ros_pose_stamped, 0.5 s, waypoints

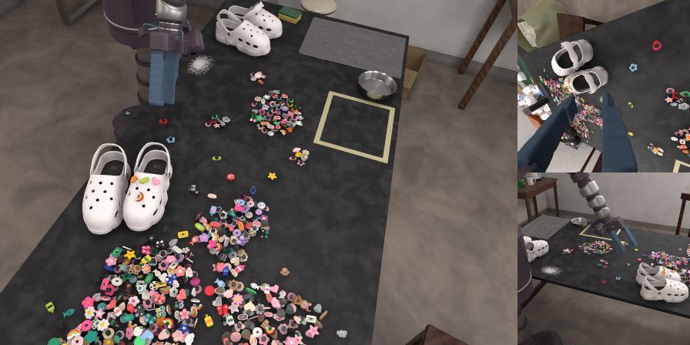R 648 -115 947, 43 -28 -86, -60 63 -50, 60. Camera 1534 -354 1733, -53 35 -77, 46 88 9
pose: {position: {x: 0.6479, y: -0.1152, z: 0.9474}, orientation: {x: -0.372, y: 0.890, z: -0.220, w: 0.149}}
gripper: {position: 0.0597}

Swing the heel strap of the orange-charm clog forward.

pose: {position: {x: 0.6777, y: -0.1531, z: 0.8914}, orientation: {x: -0.449, y: 0.832, z: -0.286, w: 0.159}}
gripper: {position: 0.0549}
